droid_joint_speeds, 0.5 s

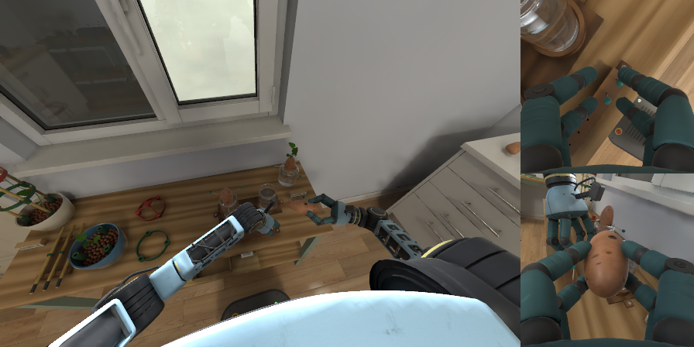R joints -23 36 7 80 136 -75 -43, 366 -282 184, 47 88 -3, 86 -44 27, 27, tips 19 -22 130, 19 21 130, -19 20 130, -19 -20 130. L joints 26 4 -68 85 22 -66 99, 388 -128 102, 23 -37 -90, -85 -53 0, 20, tips 19 18 131, 19 -18 131, -19 -18 131, -19 18 131. Torso joints 833. Base. Camera 125 -23 767, 60 -17 -78, -27 -96 0

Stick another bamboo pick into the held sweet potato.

[0.00, 0.00, 0.00, 0.00, 0.00, 0.00, 0.00, 0.90, 0.000, 0.000, 0.000, 0.000, 0.000, 0.000, 0.000, 0.000, 0.000, 0.000, 0.000, 0.000, -0.02, -0.02, -0.01, -0.09, -0.01, 0.08, -0.02, 0.91, 0.000, -0.008, 0.000, 0.000, 0.011, 0.000, 0.000, 0.009, 0.000, 0.000, -0.007, 0.000, 0.000, 0.000, 0.000, 0.000]
